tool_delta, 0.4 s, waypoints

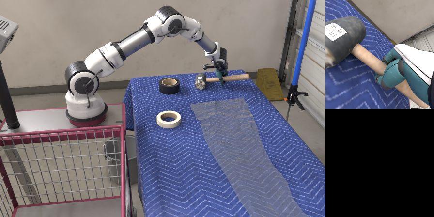R 316 808 1575, 24 97 -3, 12 0 99, 0, tips 16 41 121, 20 54 123, 4 55 123, -12 59 121. Camera 1596, -1 52 85, 100 2 0

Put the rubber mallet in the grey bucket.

R469499456500481501504t498494503i500500501m500500502r500501500
